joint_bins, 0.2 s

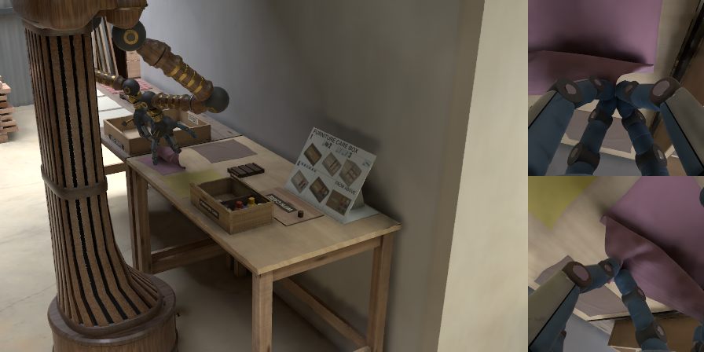R joints 15 52 -121 115 20 -93 23, 401 91 949, 41 0 -91, -1 100 0, 0, tips 0 -8 180, 116 0 177, 0 11 181, -116 0 177. L joints 102 61 -144 132 24 -58 12, 376 263 948, 30 -20 -93, -68 64 -36, 1, tips 0 12 179, 13 -1 179, 1 -8 182, -10 1 181. Torso joints 598. Base. Camera -839 -2603 2045, 50 77 -39, 84 -54 1

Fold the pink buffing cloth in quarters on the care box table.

133 136 145 136 156 127 115 0 128 128 128 128 128 128 128 128 128 128 128 128 104 143 147 136 153 119 142 0 128 128 128 128 128 128 128 128 128 128 128 128 128 128 128 128
